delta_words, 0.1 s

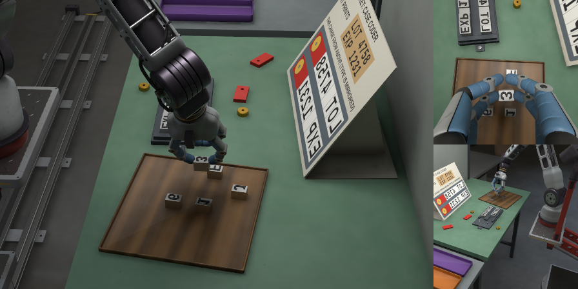R -33 831 1080, 12 91 41, 99 -6 -15, 2, tips 18 -11 143, 18 7 142, -18 21 147, -18 -20 147. Camera 927, 0 60 80, 100 1 0

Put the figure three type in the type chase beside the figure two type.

R left 14 away 56 ccw 1 tipright 1 close 1t500500500i500500500m500485495r500515495
